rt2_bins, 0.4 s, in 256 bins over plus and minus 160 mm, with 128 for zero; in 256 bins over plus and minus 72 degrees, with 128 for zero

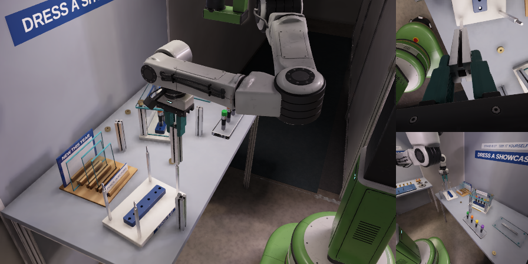R 519 273 301, 0 0 -100, 99 -13 0, 26. Base. Camera 134 971 906, 32 -72 -61, -91 -42 1

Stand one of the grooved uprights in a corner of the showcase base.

0 128 128 108 128 128 128 255 128 128 128
